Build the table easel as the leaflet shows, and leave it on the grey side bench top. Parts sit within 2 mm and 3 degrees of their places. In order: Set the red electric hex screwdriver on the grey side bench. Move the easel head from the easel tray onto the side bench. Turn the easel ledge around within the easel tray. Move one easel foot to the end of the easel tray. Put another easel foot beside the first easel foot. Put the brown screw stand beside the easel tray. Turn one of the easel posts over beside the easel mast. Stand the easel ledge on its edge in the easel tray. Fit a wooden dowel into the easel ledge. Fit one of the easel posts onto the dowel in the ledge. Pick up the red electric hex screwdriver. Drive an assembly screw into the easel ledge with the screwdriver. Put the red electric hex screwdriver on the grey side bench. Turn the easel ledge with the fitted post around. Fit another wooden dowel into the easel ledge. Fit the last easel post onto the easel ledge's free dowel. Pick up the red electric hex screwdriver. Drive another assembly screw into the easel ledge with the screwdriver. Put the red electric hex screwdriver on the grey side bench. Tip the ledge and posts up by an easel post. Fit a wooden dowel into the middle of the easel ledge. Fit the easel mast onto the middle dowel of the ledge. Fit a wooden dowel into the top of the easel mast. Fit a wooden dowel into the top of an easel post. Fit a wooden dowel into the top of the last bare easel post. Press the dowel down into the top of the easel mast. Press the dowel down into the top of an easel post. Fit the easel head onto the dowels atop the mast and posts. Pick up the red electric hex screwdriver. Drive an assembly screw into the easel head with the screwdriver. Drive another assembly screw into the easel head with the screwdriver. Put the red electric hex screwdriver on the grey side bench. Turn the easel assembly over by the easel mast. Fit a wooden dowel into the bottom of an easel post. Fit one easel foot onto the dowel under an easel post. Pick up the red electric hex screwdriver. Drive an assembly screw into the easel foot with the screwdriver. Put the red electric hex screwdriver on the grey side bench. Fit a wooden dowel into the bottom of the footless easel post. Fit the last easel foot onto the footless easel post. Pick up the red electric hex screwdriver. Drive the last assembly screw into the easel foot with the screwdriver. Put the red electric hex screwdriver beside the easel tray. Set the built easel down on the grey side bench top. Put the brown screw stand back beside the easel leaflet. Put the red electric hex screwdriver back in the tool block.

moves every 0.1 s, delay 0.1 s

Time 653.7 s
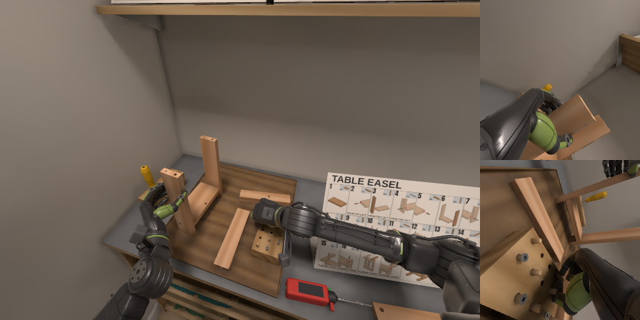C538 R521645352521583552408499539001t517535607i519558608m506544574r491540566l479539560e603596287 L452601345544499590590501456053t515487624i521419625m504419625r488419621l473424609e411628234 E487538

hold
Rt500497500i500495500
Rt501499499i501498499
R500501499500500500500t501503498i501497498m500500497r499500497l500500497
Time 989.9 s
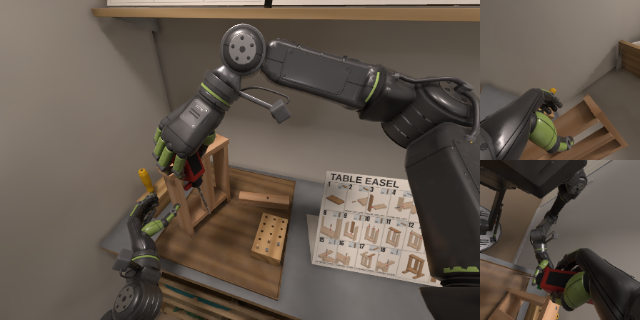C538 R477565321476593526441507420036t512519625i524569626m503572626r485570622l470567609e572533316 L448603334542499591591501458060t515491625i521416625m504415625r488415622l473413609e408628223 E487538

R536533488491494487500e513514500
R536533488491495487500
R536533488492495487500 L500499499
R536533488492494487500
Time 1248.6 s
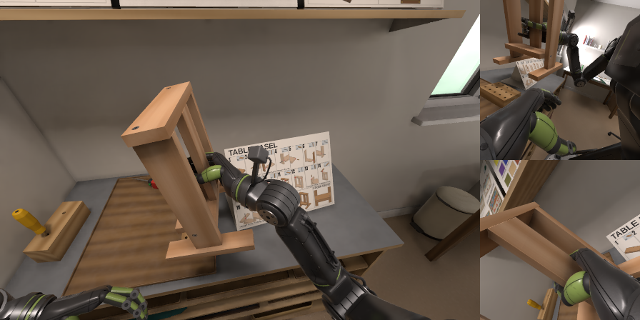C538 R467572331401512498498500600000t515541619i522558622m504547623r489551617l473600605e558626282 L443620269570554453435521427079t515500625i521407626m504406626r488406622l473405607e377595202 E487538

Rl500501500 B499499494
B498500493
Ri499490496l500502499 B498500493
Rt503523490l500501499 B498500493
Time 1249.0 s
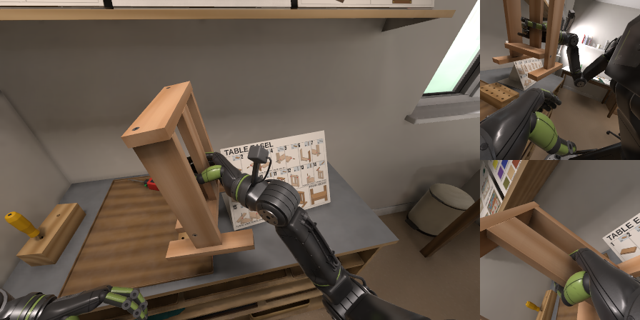C538 R467572331401512498498500600000t515542619i522558622m504547623r489551617l473601604e558626281 L443620269570554453435521427079t515500625i521407626m504406626r488406622l473405607e377595202 E487538

B498500492
Ri499493498r500498499l500502499 B498500492
Rr500497498l500483506 B498500492
Rm500499500l500499501 B498500492
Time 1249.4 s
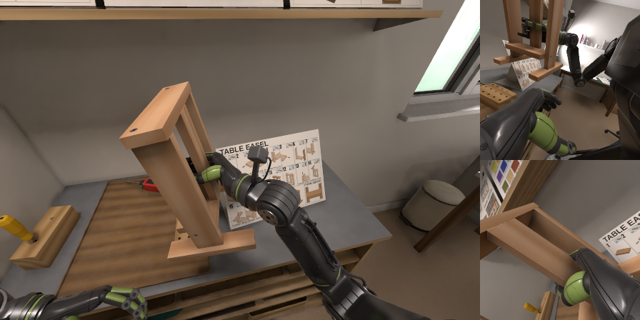C538 R467572331401512498498500600000t515542619i521557621m504547623r488551617l473602603e558626282 L443620269570554453435521427079t515500625i521407626m504406626r488406622l473405607e377595202 E487538

Ri500491497l500490504 B498500491
Rt503522491i500490497m500498499l501491503 B498500491
Rl501501499 B498500491
Rr500498499l501494502 B498500491
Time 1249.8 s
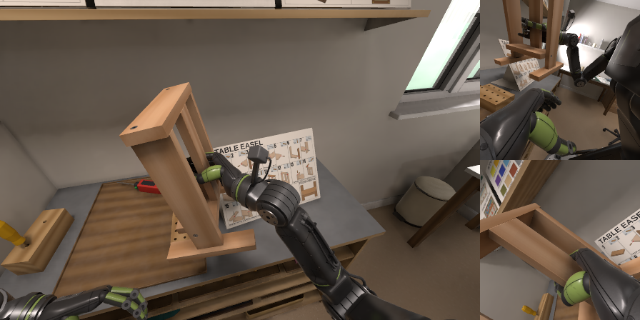C538 R467572331401512498498500600000t516542619i521557621m504547623r488549615l472591608e558626282 L443620269570554453435521427079t515500625i521407626m504406626r488406622l473405607e377595202 E487538

B498500491
B498500491
B498500491
Rt502524490l501498501 B498500492
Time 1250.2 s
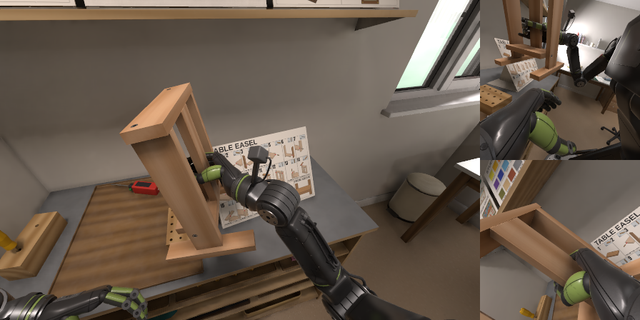C538 R467572331401512498498500600000t516541619i521557621m504547622r488548615l472590609e558626281 L443620269570554453435521427079t515500625i521407626m504406626r488406622l473405607e377595202 E487538

B498500492
B498500492
Rm501500500l502500500 B498500492
B498500492
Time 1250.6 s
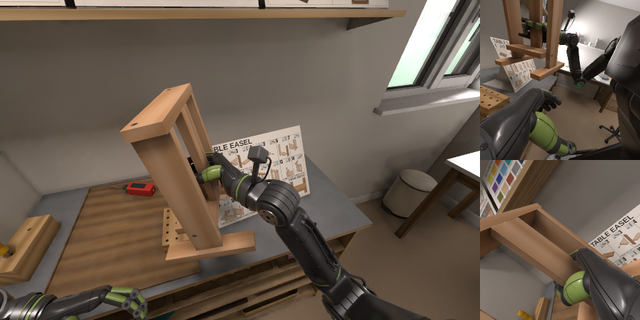C538 R467572331401512498498500600000t516541619i521557621m504547622r488548615l472592608e558626282 L443620269570554453435521427079t515500625i521407626m504406626r488406622l473405607e377595202 E487538

B498500492
Ri500491498l502500500 B498500493
B498500494
B499500494
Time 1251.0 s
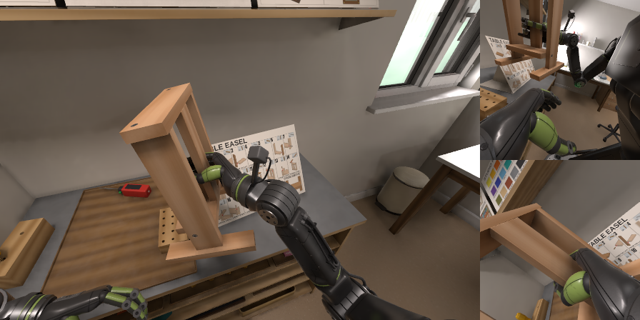C538 R467572331401512498498500600000t516541619i522558622m505547623r488548615l473595607e558626282 L443620269570554453435521427079t515500625i521407626m504406626r488406622l473405607e377595202 E487538

Rl502500500 B499500494
B499500494
B499500495
Rl501500500 B499500496
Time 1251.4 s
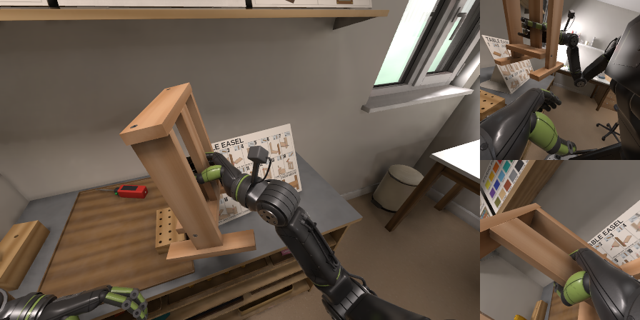C538 R467572331401512498498500600000t516541619i522558622m505547623r488548615l473597606e558626282 L443620269570554453435521427079t515500625i521407626m504406626r488406622l473405607e377595202 E487538

B499500497
B499500497
B499500497
hold
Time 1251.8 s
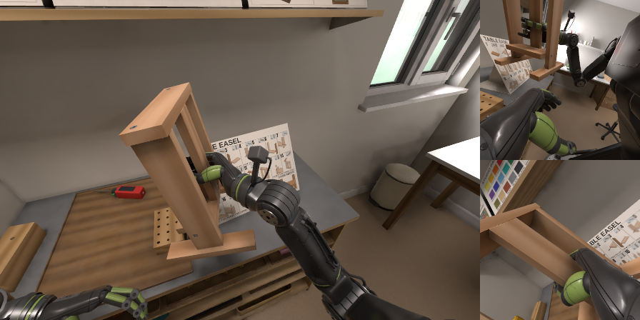C538 R467572331401512498498500600000t516541619i522558622m505547623r488548615l473598605e558626282 L443620269570554453435521427079t515500625i521407626m504406626r488406622l473405607e377595202 E487538

B500500499
hold
B499500497
B496500485
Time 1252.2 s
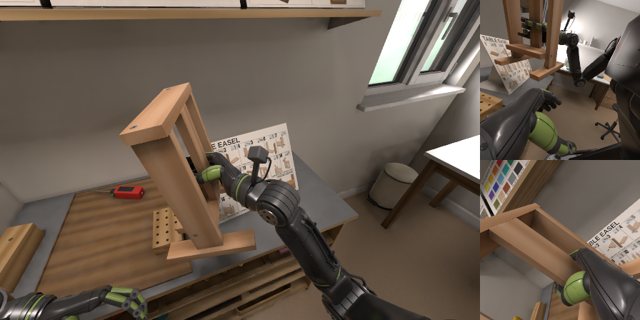C538 R467572331401512498498500600000t516541619i522558622m505547623r488548615l473598605e558626282 L443620269570554453435521427079t515500625i521407626m504406626r488406622l473405607e377595202 E487538

B493500468
B490500455
B488500453
B490500461
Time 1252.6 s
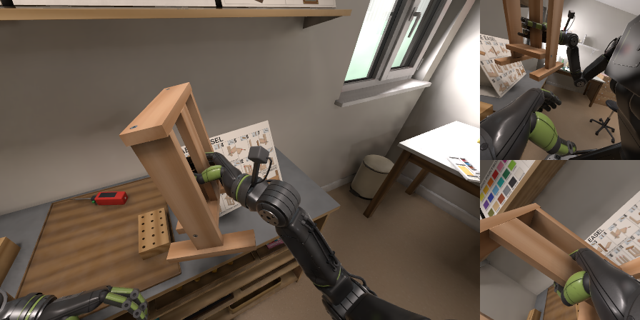C538 R467572331401512498498500600000t516541619i522558622m505547623r488548615l473598605e558626281 L443620268570554453435521427079t515500625i521407626m504406626r488406622l473405607e377595202 E487538

B495500477
hold
B501501498
B503501495
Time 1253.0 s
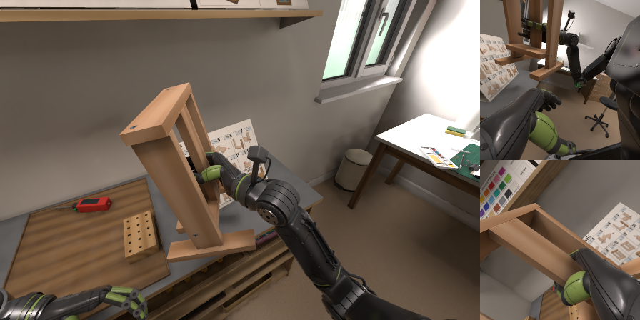C538 R466572331401512498498500600000t516541619i522558622m505547623r488548615l473598605e558625282 L443620269570554453435521427079t515500625i521407626m504406626r488406622l473405607e377595202 E487538

B504501492
B504502490
B505503487
Rt502523490i499489496l500499501 B506503485
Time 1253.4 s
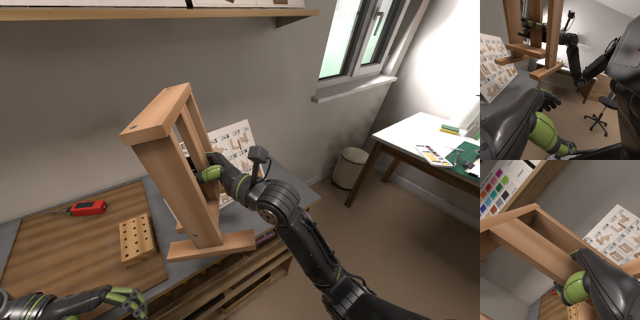C538 R467572331401512498498499600000t516541619i522558622m505547623r488548615l473598605e558626282 L443620269570554453435521427079t515500625i521407626m504406626r488406622l473405607e377595202 E487538

B506503485
B507503484
Ri499491497m499498499l501498501 B507503483
B507503484
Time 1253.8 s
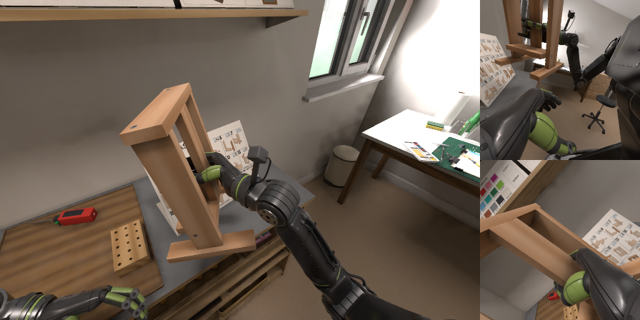C538 R467572331401512498498500600000t516542619i522557621m505547623r488548615l472598606e558626282 L443620269570554453435521427079t515500625i521407626m504406626r488406622l473405607e377595202 E487538

B506503485
Ri499491497m501500500 B506503486
B505502487
B504502489
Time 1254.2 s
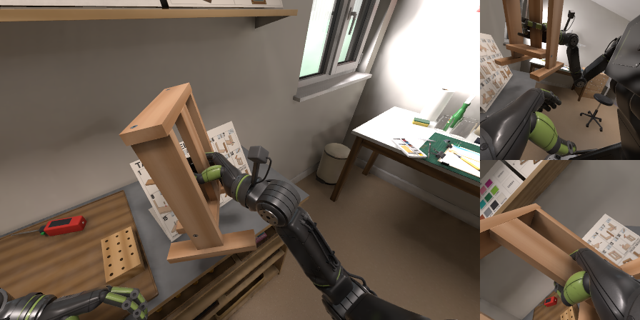C538 R467572331401512498498500600000t516542619i521557621m505547623r488548615l472598606e558626282 L443620269570554453435521427079t515500625i521407626m504406626r488406622l473405607e377595202 E487538

Ri500490497m500498499 B503502492
B502501495
B501500497
hold
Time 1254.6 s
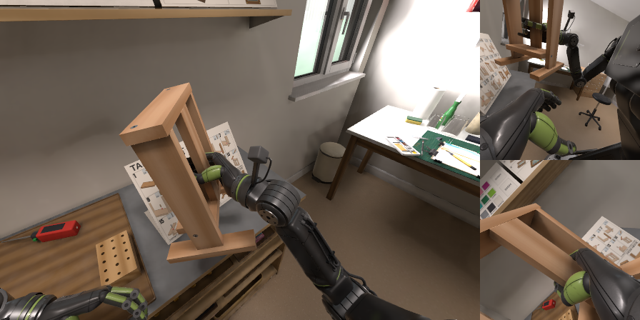C538 R467572331401512498498500600000t516542619i521557621m505547623r488548615l472598606e558626282 L443620269570554453435521427079t515500625i521407626m504406626r488406622l473405607e377595202 E487538

hold
B501500499
B501501498
B501501498
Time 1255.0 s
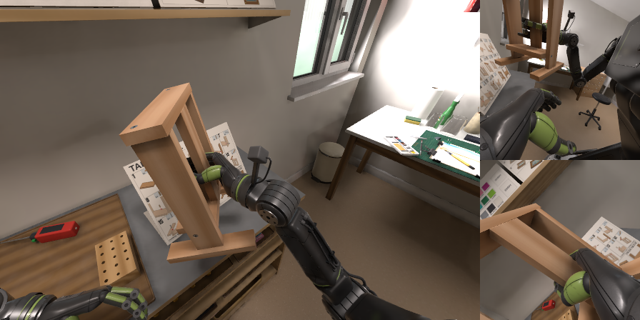C538 R467572331401512498498500600000t516542619i521557621m505547623r488548615l472598606e558626282 L443620269570554453435521427079t515500625i521407626m504406626r488406622l473405607e377595202 E487538

B501501497
B502501496
B502501496
B502500496
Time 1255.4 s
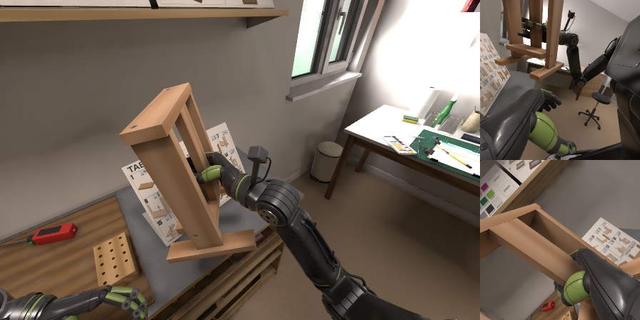C538 R467572331401512498498499600000t516542619i521557621m505547623r488548615l472598606e558626282 L443620269570554453435521427079t515500625i521407626m504406626r488406622l473405607e377595202 E487538

B502501495
B502501494
B502501494
B503501494
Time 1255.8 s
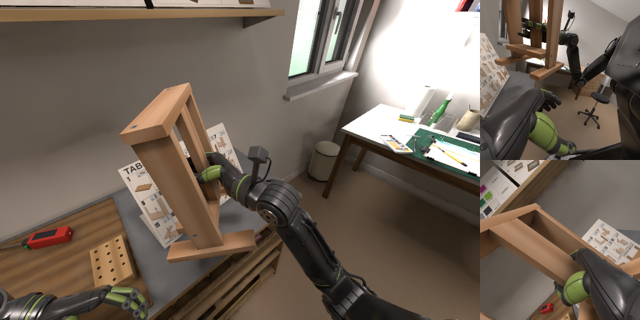C538 R467572331401512498498500600000t516542619i521557621m505547623r488548615l472598606e558626282 L443620269570554453435521427079t515500625i521407626m504406626r488406622l473405607e377595202 E487538

B503502493
B503502492
B503501492
B503501492
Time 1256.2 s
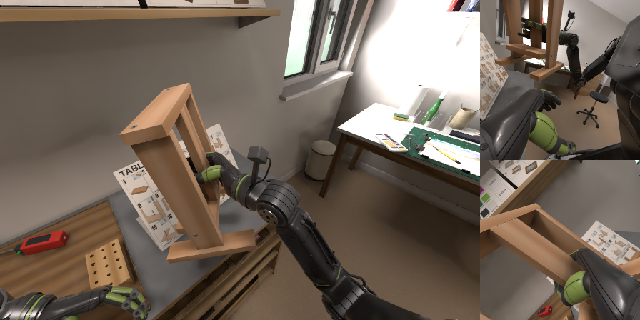C538 R467572331401512498498500600000t516542619i521557621m505547623r488548615l472598606e558626282 L443620269570554453435521427079t515500625i521407626m504406626r488406622l473405607e377595202 E487538

B503502492
B504502492
B504501492
B503501491
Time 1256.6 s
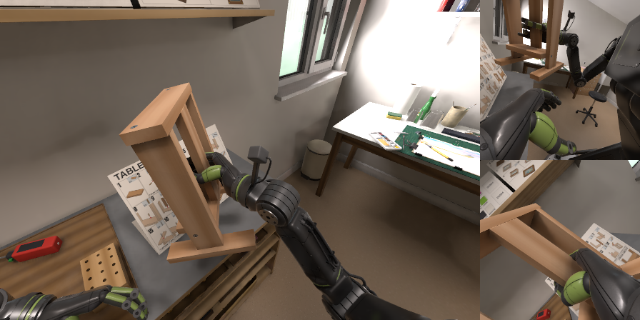C538 R467572331401512498498500600000t516542619i521557621m505547623r488548615l472598606e558626282 L443620269570554453435521427079t515500625i521407626m504406626r488406622l473405607e377595202 E487538

B503502491
B504502491
B504502491
B504502491
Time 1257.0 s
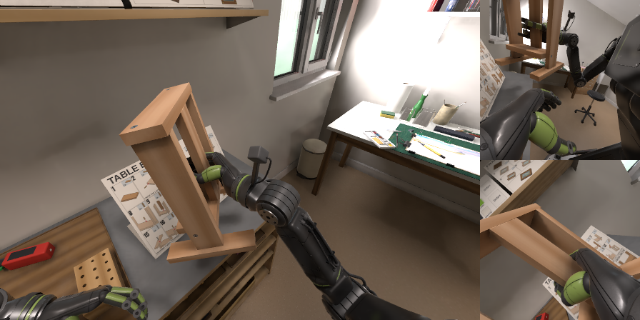C538 R467572331401512498498499600000t516542619i521557621m505547623r488548615l472598606e558626282 L443620269570554453435521427079t515500625i521407626m504406626r488406622l473405607e377595202 E487538

B504502491
B503501492
B503501492
Ri500491498m500498499l502498501 B503502492
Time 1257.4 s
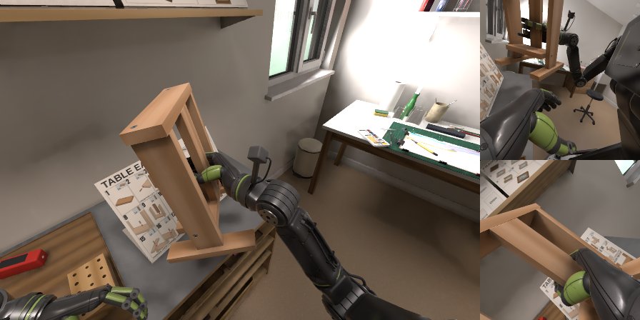C538 R467572331401512498498500600000t516542619i521557621m505547623r488548615l472598606e558626282 L443620269570554453435521427079t515500625i521407626m504406626r488406622l473405607e377595202 E487538

B504502491
B503502492
B503501493
B503501493
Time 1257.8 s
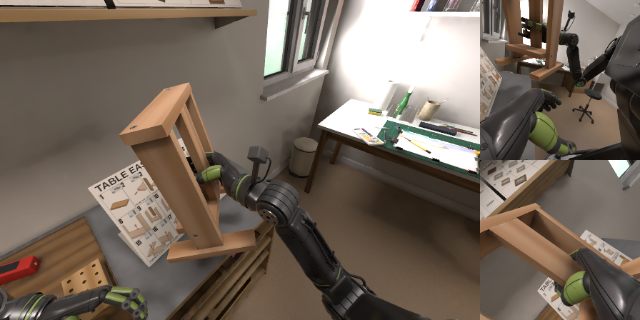C538 R467572331401512498498500600000t516542619i522558622m505547622r488548615l473598606e558626282 L443620269570554453435521427079t515500625i521407626m504406626r488406622l473405607e377595202 E487538

B503501493
B503502493
B503501494
B502501495
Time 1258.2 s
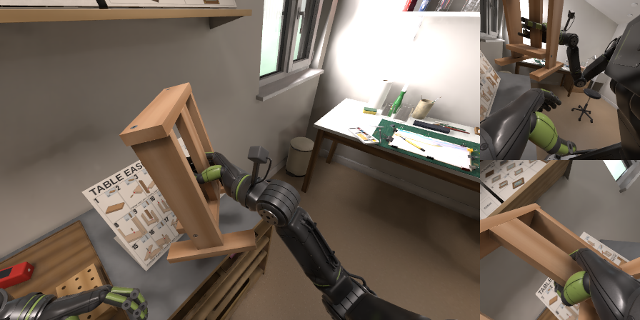C538 R467572331401512498498500600000t516542619i522558622m505547622r488548615l473598606e558626282 L443620269570554453435521427079t515500625i521407626m504406626r488406622l473405607e377595202 E487538

B502501495
Ri499489496 B502501495
B502501496
B501501496
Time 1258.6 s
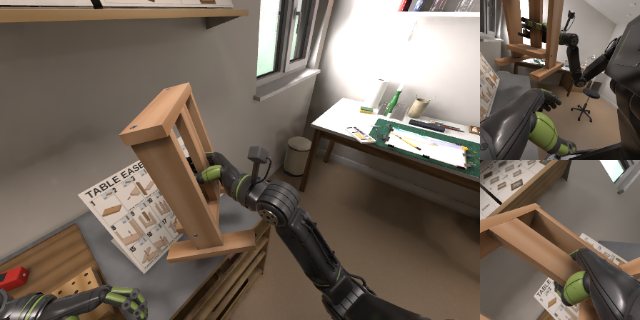C538 R467572331401512498498500600000t516542619i521557621m505547622r488548615l473598606e558626282 L443620269570554453435521427079t515500625i521407626m504406626r488406622l473405607e377595202 E487538

hold
B501500498
B501500498
hold
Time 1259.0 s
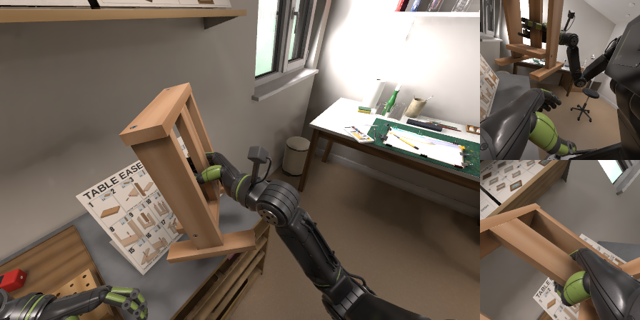C538 R467572331401512498498499600000t516542619i521557621m505547622r488548615l473598606e558626282 L443620269570554453435521427079t515500625i521407626m504406626r488406622l473405607e377595202 E487538

hold
B503501494
B508504481
B513506468
